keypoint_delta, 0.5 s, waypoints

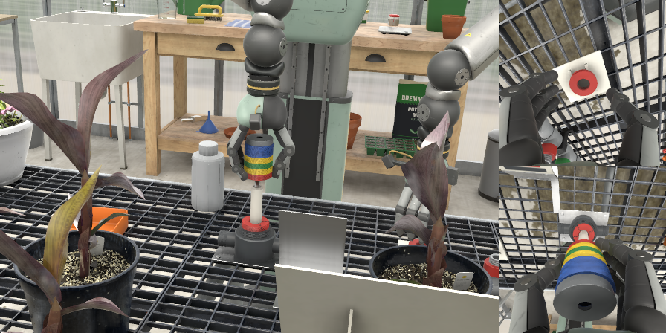R 33 406 1095, 0 100 1, -100 0 9, 47, tips 0 -31 145, 23 26 146, 0 34 146, -23 23 146. L 360 519 1112, 0 100 0, 62 0 78, 71, tips 0 45 145, 23 -44 147, 0 -44 147, -23 -44 147. Base. Camera 1337, 1 34 94, 100 -4 0

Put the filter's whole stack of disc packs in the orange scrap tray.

R500544500486499501515500498t500516496i500491498m500488498r500495499 L500500500503500503497500496t500500500i500500500m500499500r500499500 B500500500
